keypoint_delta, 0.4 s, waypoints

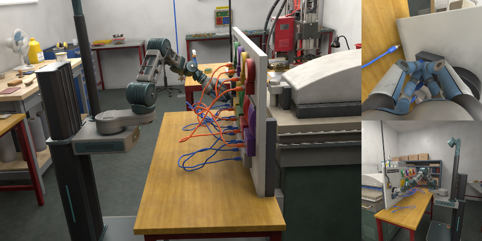R 214 575 1794, 74 66 -14, 33 -53 -78, 5, tips 0 -12 159, 10 0 158, 0 12 159, -12 0 159. Base. Camera 1522, -3 36 93, 100 7 0

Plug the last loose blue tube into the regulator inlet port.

R464510500488517532513486488t500485498i517500499m500514499r485500499 B500500500
